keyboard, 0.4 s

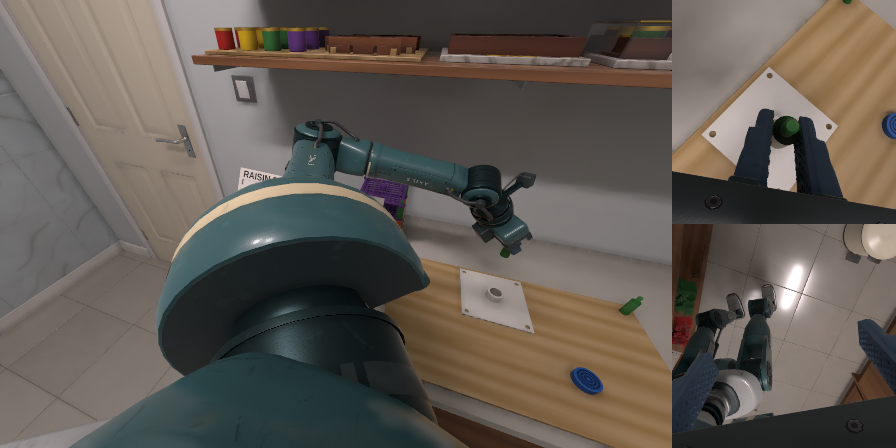R 317 110 -326, 0 100 0, 22 0 -98, 110. L 388 387 420, 63 77 11, 19 -1 -98, 18. Base. Head 77 38. Camera 587, 0 62 79, 100 0 0

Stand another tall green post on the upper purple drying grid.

L> a66 r10 w65 x18
